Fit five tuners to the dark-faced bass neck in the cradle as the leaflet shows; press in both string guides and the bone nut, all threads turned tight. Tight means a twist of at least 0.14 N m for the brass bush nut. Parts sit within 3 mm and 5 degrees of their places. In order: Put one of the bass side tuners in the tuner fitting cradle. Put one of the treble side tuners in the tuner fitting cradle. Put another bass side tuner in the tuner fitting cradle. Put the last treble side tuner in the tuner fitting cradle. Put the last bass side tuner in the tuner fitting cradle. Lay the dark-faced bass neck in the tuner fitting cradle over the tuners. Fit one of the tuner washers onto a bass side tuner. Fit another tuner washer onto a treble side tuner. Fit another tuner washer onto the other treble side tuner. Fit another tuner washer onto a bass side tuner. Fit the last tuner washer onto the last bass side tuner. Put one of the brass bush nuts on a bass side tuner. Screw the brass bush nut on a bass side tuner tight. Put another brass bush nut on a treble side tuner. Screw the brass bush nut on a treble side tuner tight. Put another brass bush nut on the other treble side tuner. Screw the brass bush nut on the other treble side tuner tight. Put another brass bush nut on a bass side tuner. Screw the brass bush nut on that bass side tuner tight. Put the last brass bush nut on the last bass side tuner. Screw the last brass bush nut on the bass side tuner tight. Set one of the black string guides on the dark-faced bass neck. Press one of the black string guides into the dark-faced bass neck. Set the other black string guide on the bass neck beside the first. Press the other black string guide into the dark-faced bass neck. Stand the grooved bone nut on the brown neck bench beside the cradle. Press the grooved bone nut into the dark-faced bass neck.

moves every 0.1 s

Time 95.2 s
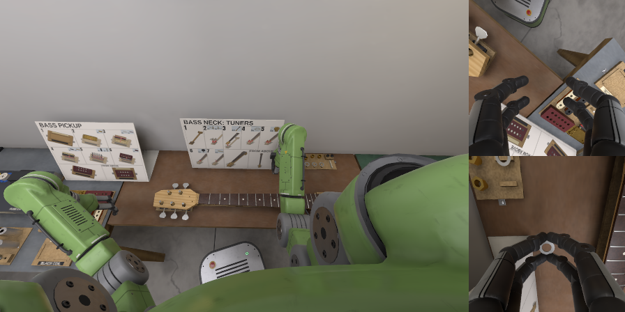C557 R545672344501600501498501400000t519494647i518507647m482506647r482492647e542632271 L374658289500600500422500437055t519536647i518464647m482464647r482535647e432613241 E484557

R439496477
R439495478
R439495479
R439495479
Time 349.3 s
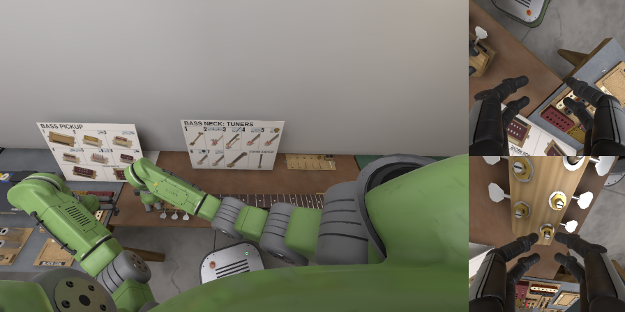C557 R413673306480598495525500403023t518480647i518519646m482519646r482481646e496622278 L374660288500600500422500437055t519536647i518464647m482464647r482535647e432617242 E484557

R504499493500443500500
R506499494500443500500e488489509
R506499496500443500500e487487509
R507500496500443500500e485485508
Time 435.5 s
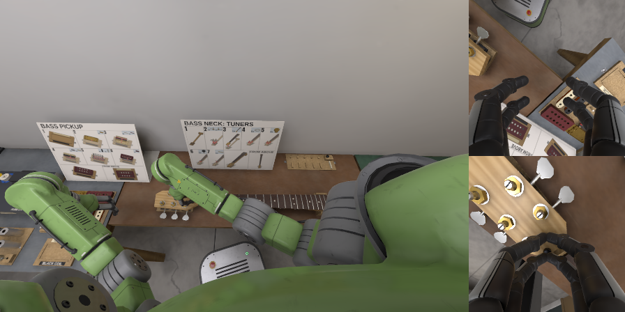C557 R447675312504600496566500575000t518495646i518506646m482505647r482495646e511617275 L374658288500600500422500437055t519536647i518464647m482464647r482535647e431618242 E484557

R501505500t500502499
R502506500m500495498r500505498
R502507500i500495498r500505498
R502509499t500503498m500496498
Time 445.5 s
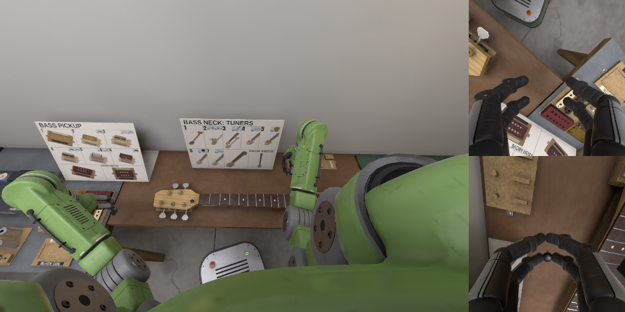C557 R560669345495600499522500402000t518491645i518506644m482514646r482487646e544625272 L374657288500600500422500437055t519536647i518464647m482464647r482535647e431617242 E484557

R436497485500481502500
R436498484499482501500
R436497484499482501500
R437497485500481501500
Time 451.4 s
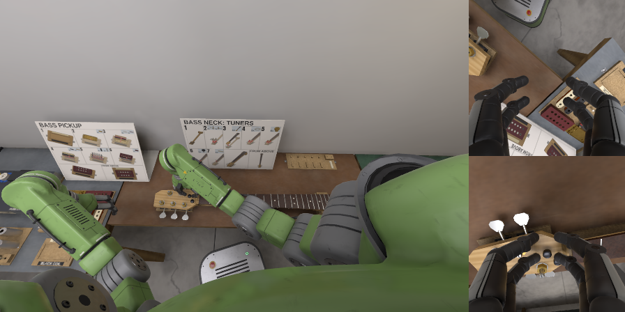C557 R448674319499600494598500481021t518481647i518519646m482519646r482481646e511623279 L374657288500600500422500437055t519536647i518464647m482464647r482535647e431617242 E484557

R501493499501500500500t500510496i500486495m500486495r500514495
R501496499501500500500t500502500i500497500m500497500r500503500
Rt500506498i500492497m500492497r500508497
Rt500497502i500505503m500504503r500495503
Rt500503499i500496499m500496499r500504499
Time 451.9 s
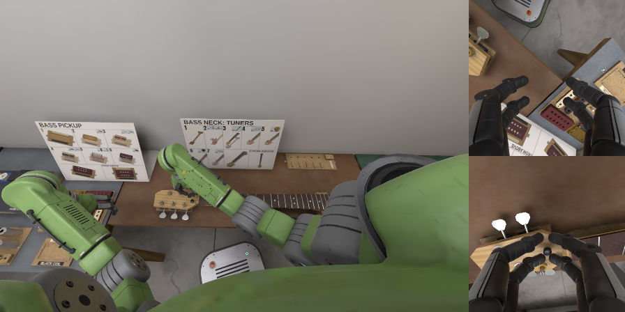C557 R448673319499600495598500480008t518487645i518511645m482511645r482489645e511623278 L374657288500600500422500437055t519536647i518464647m482464647r482535647e431617242 E484557

Rt500498502i500503503m500503503r500497503
Rt500502501i500498501m500498501r500502501
Rt500502502i500499502r500501502
Rt500504500i500496500m500496500r500504500
Rt500505500i500495500m500496500r500505500
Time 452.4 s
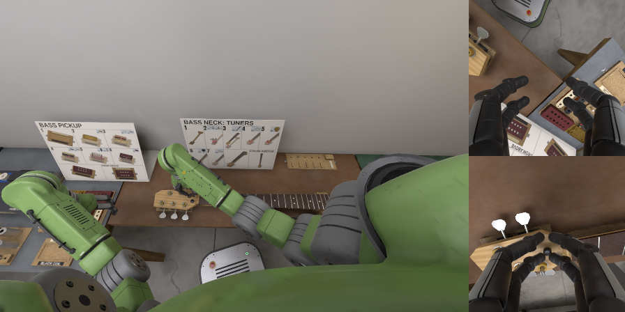C557 R448673319499600495598500481004t518490647i518510647m482510646r482490647e511623278 L374657288500600500422500437055t519536647i518464647m482464647r482535647e431617242 E484557

Rt500506500i500495500m500496501r500505500
Ri500496500m500496500r500504500
Rt500508496i500489495m500489495r500511495
R501501499t500511495i500484493m500484493r500516493
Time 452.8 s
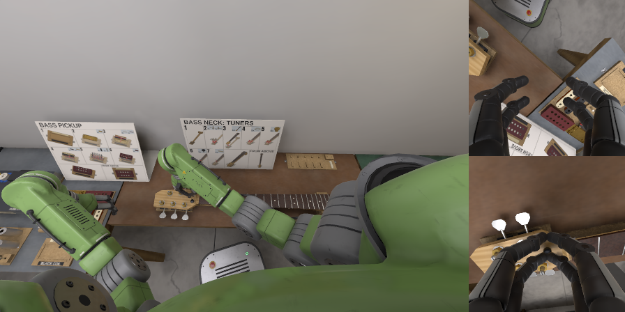C557 R448673319499600495598500481000t518494647i518507647m482507647r482494647e511623278 L374657288500600500422500437055t519536647i518464647m482464647r482535647e431617242 E484557

R501503499t500505498i500493497m500493497r500507497
R501505499m500494498r500506498
R501505499t500503498m500495498
R502506499r500505498
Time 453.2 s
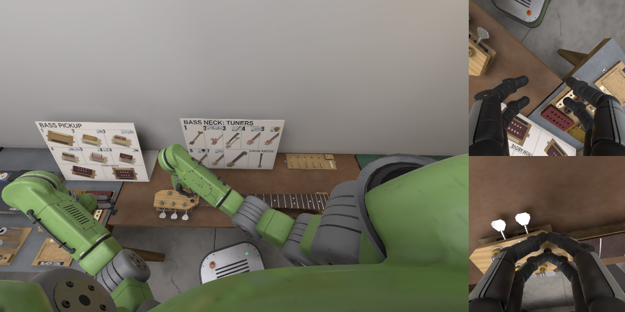C557 R447674319499600495598500481000t518494647i518506647m482506646r482495647e511623279 L374657288500600500422500437055t519536647i518464647m482464647r482535647e431617242 E484557

R502508499i500494498
R502509499m500495498
R502509499r500504498
Ri500495497
Rt500503498
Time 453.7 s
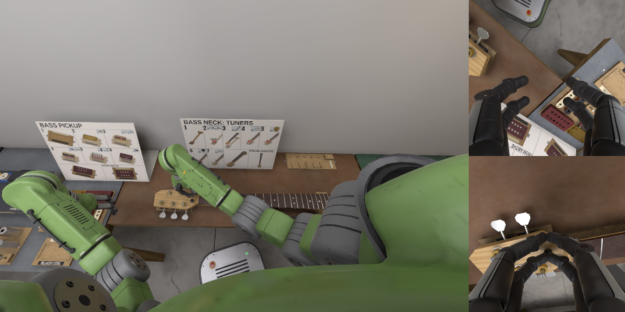C557 R447674320498600495598501481000t518494647i518506647m482507645r482495646e510623279 L374657289500600500422500437055t519536647i518464647m482464647r482535647e431618243 E484557

R502505499m500495499
R502500499i500495498r500503499
R502491499m500496499
R502482500
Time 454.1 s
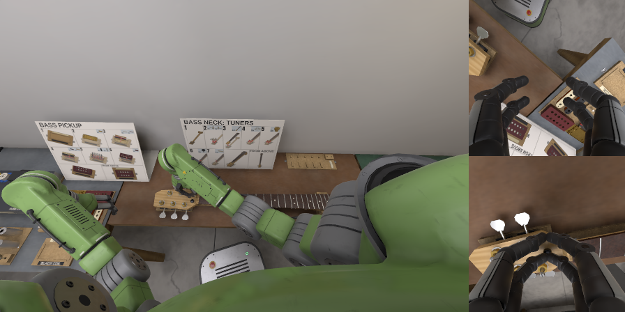C557 R448674319499600494598500481000t518494646i518506646m482507646r482494646e511623279 L374657289500600500422500437055t519536647i518464647m482464647r482535647e431617242 E484557

R501477499
R502479498i500496498
R502486499
hold
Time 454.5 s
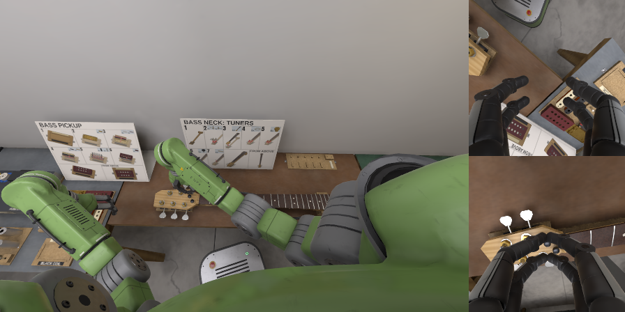C557 R448665319499600495598500481000t518494646i518506646m482507646r482494646e510620279 L374657288500600500422500437055t519536647i518464647m482464647r482535647e431617242 E484557

hold
hold
R501500499
Rt500502498
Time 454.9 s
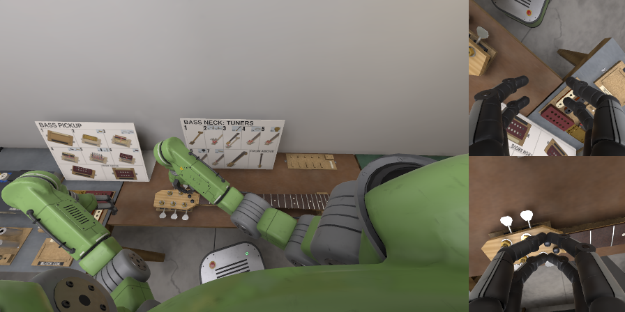C557 R448665319499600495598500480000t518494646i518506646m482507646r482494646e510620279 L374657288500600500422500437055t519536647i518464647m482464647r482535647e431617242 E484557

hold
R502500499
Rt500503499
Rr500503498
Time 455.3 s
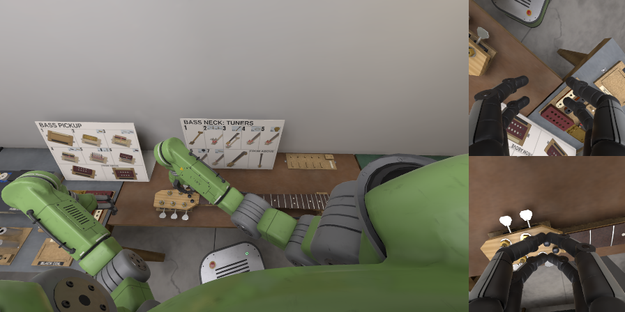C557 R448665319499600495598500481000t518493646i518506646m482507646r482494646e510620279 L374657288500600500422500437055t519536647i518464647m482464647r482535647e431617242 E484557

Rm500497498
Rt500502499i500497499
Rt500492503i500507503m500507503r500493503
Rt500471507i500527506m500528507r500472507
Rt500452506i500550506m500555505r500444505
Rt500445498i500554500m500557499r500447500
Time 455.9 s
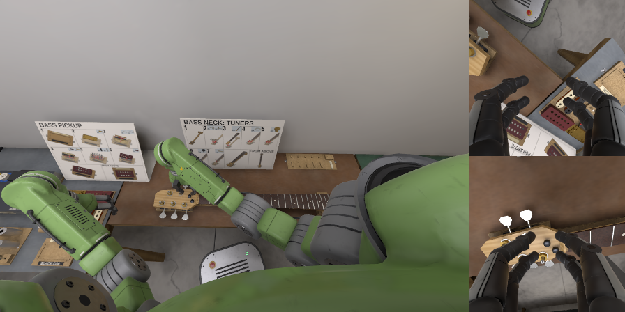C557 R448665319499600495598500481048t518466653i518530653m482532653r482468653e510620279 L374657288500600500422500437055t519536647i518464647m482464647r482535647e431617242 E484557

Rt500461494i500539496r500457494
Rt500478494i500526493m500522493r500477493
Rt500493497m500510496r500488496
Rt500497499m500505498r500496498
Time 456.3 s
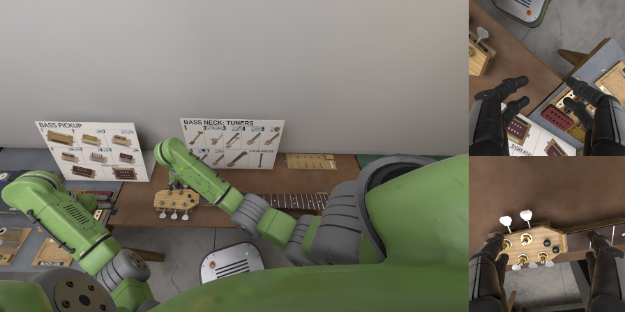C557 R448665319499600495598500481126t518426647i518572648m482573647r482426647e510620279 L374657288500600500422500437055t519536647i518464647m482464647r482535647e431617242 E484557

hold
Ri500501500
R503499500500501500500t500506500i500497500m500496500r500503500
R513498502500507500500t500512500i500491500m500490500r500509500
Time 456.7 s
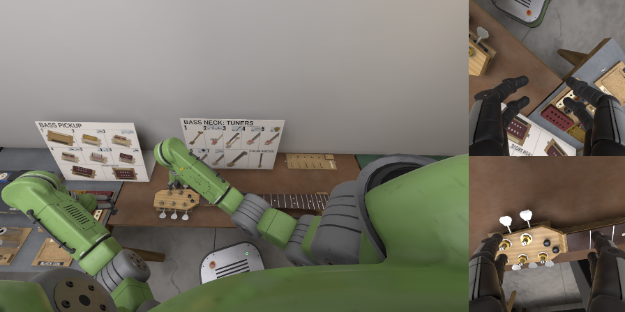C557 R448665319499600495598500480126t518426647i518574647m482574647r482426647e510620279 L374657288500600500422500437055t519536647i518464647m482464647r482535647e431617242 E484557

R525497504500514500500t500512500i500488500m500488500r500512500
R537495507501521500500t500510500i500489500m500489500r500511500
R545494510501526500500t500507500i500489500m500489500r500511500
R551494511500530499500t500505500i500489500m500489500r500511500
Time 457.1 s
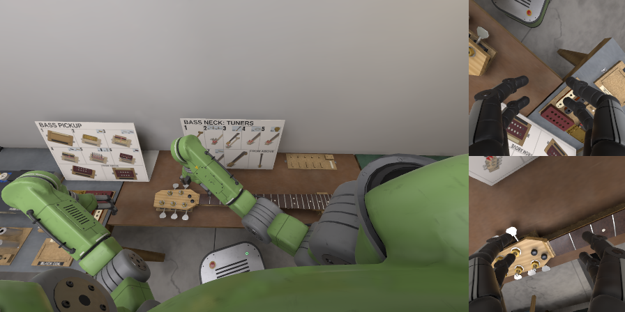C557 R459664322497600496591501458105t518440647i518561647m482561647r482439647e520622276 L374657288501600500422500437055t519536647i518464647m482464647r482535647e431617242 E484557

R554494512500533499500t500504500i500489500m500489500r500511500
R556494513500534499500t500505500i500489500m500489500r500511500
R557494513500534499500t500507500i500489497m500489496r500512496
R556494512500534498500t500508500i500489493m500489492r500512492
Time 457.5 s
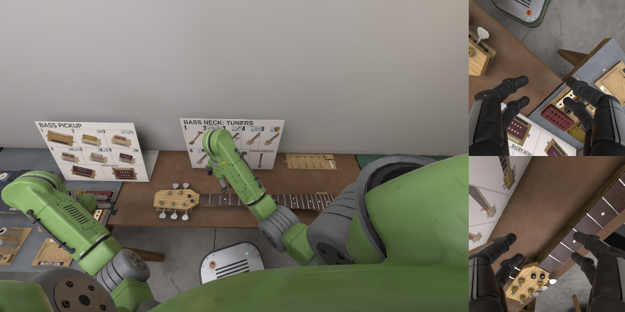C557 R485661328496600498556501417082t518448647i518546646m482546646r482454646e531624271 L374657288501600500422500437055t519536647i518464647m482464647r482535647e431617242 E484557

R557494513500534498500t500508500i500488487m500488486r500512486
R557494513500534498500t500508496i500488486m500488487r500511487
R557494513500534498500t500509493i500489491m500489492r500510492
R557494513500535498500t500509490i500490496m500489497r500511497
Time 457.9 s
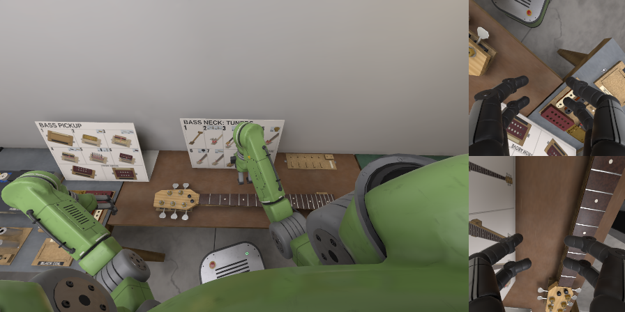C557 R508658334496600500509501400055t518459643i518530632m482530632r482470631e537624267 L374657288500600500422500437055t519536647i518464647m482464647r482535647e431617242 E484557

R557494513499534499500t500512487i500491499m500490499r500511499
R557494513500534499500t500511490i500488499m500488499r500512499
R557494513500534498500t500508495i500494500m500494500r500505500
R557493513499534498500t500506499i500495500m500495500r500505500
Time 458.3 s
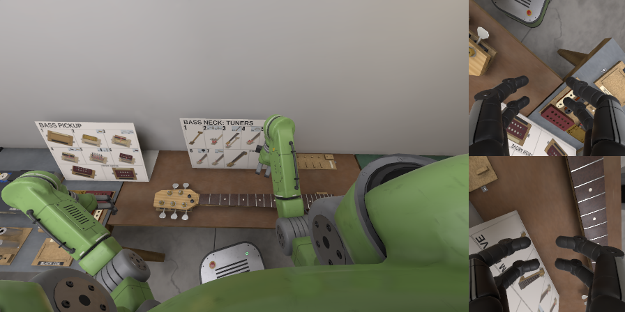C557 R532656339497600501460500408030t518472631i518519631m482518631r482482630e540622268 L374657288500600500422500437055t519536647i518464647m482464647r482535647e431617242 E484557

R557493513499534498500t500505500i500496500m500497500r500503500
R557495513500534498500t500506500
R557496513500533499500t500507500
R557498513500531499500t500506500
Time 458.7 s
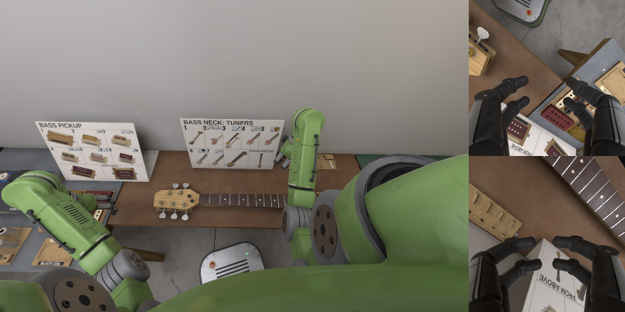C557 R556654345498600501421499438020t518479631i518515631m482515631r482485630e544619274 L374657288500600500422500437055t519536647i518464647m482464647r482535647e431617242 E484557

R557501513500528499500t500506500
R557504513500526499500t500501499i500497499m500497499r500503499
R556507513500524499500t500503498i500493497m500493497r500507497
R556511513500521498500t500501500i500501500m500501500r500500501
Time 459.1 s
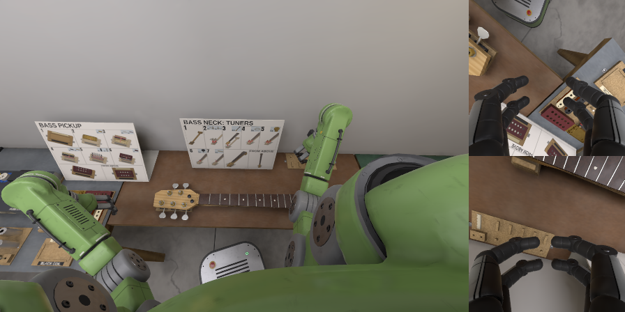C557 R576655350498600501405499469014t518484630i518514630m482514630r482486630e552621284 L374657288500600500422500437055t519536647i518464647m482464647r482535647e431617242 E484557

R555514512500517498500m500502501r500498501
R554518512500513499500
R552521512500510499500i500502501m500502501
R550524511501508499500
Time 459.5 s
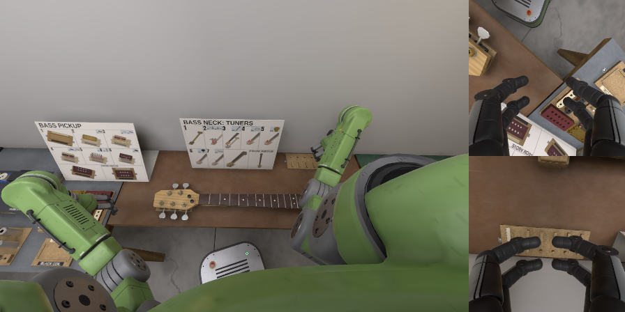C557 R599662355499600499400499492014t518485631i518515630m482514630r482486630e564623294 L374657288500600500422500437055t519536647i518464647m482464647r482535647e431617242 E484557

R547525511501506499500
R542525510501504499500
R536524508502503498500
R526523505502503498500
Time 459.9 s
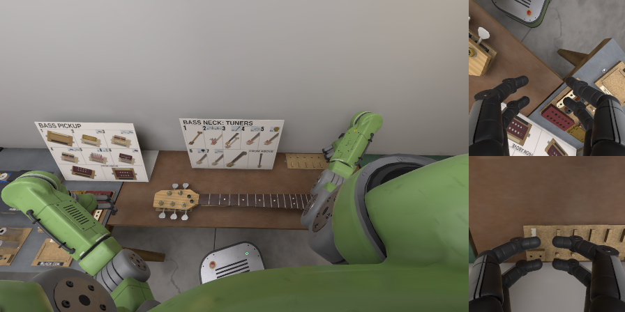C557 R619675360499600499400499500014t518485631i518515631m482515631r482485631e573620300 L374657288500600500422500437055t519536647i518464647m482464647r482535647e430617242 E484557

R517521503
R508520502
R503518501501500499500
R501511500
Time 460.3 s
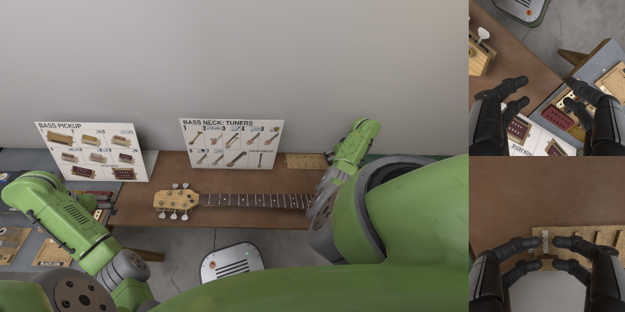C557 R624684362499600500400500502014t518485631i518515631m482515631r482485631e576618301 L374657288500600500422500437055t519536647i518464647m482464647r482535647e430617242 E484557

hold
hold
hold
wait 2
R498498499
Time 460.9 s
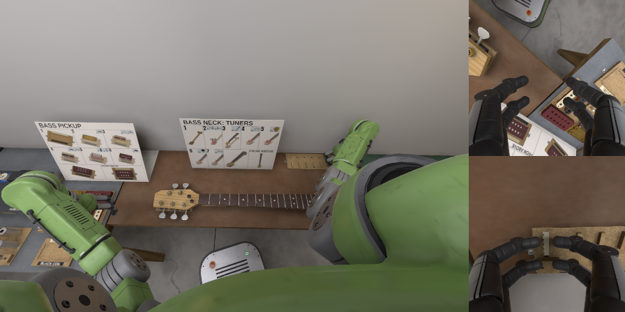C557 R625685362500600500400500502014t518485631i518515631m482515631r482485631e576619301 L374657288500600500422500437055t519536647i518464647m482464647r482535647e430617242 E484557

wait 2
R499499499
hold
Rt500498500i500502500m500502500r500498500
R500501498r500497500
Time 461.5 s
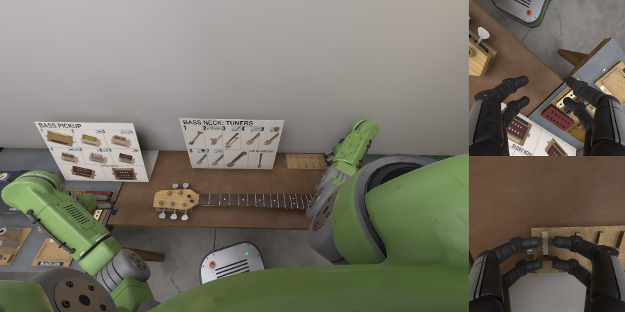C557 R624684362500600500400500502015t518484631i518515631m482515631r482485631e576619301 L374657288500600500422500437055t519536647i518464647m482464647r482535647e430617242 E484557

R502504498500501500500
R502506498
R500507499
R499508499
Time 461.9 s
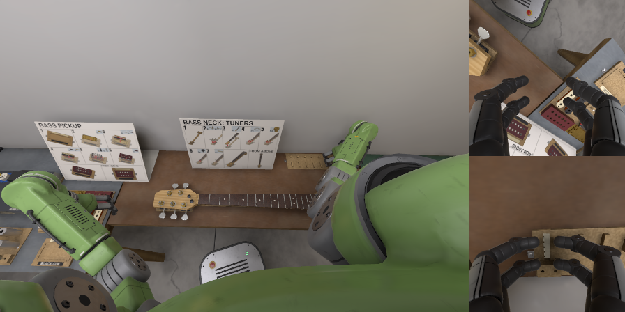C557 R625687362500600500400500503018t518483631i518517631m482517631r482483631e577619301 L374657288500600500422500437055t519536647i518464647m482464647r482535647e430617242 E484557

R499508499
R500506499
R499503499
R500501499
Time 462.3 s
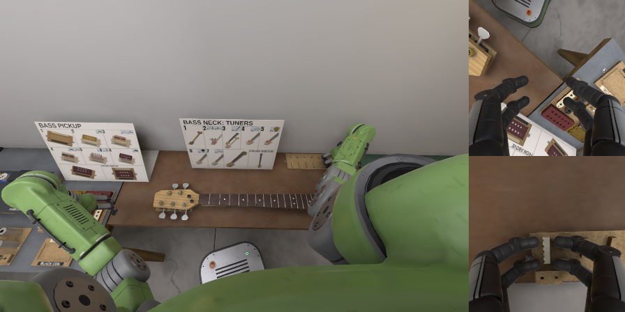C557 R625690362500600500400500503018t518483631i518517631m482517631r482483631e577618302 L374657288500600500422500437055t519536647i518464647m482464647r482535647e430617242 E484557

hold
hold
R499499498t500503500i500498500m500498500r500502500
Rt500506500i500495500m500495500r500505500
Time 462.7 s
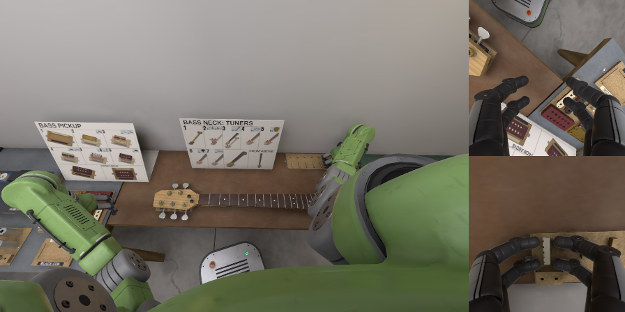C557 R625691361500600500400500503016t518484631i518516631m482516631r482483631e577619302 L374657288500600500422500437055t519536647i518464647m482464647r482535647e430617242 E484557

Ri500495500m500495500
Rt500504500i500495500m500495500r500505500
Rt500503500i500495500m500495500r500505500
Rt500503500i500495500m500495500r500505500
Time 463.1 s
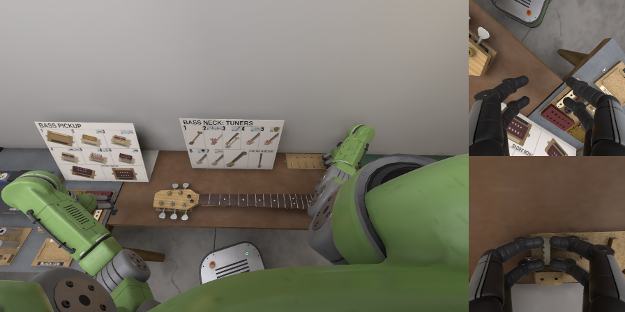C557 R625690361500600500400500503006t518489631i518511631m482511631r482489631e577619301 L374657288500600500422500437055t519536647i518464647m482464647r482535647e430617242 E484557

Rt500499500i500499500m500499500r500501500
Rt500500498i500496497m500496497r500503497
Rt500502497i500494496m500495496r500505496
Ri500495497
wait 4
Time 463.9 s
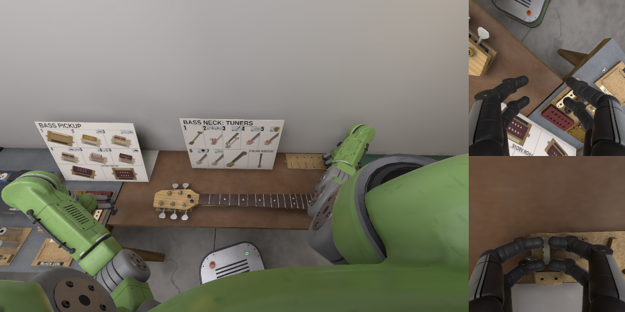C557 R625690362500600500400500503005t518489630i518510630m482510630r482489630e577619302 L374657288500600500422500437055t519536647i518464647m482464647r482535647e430617242 E484557

R500488499
R498475499
R488467499
R474468499
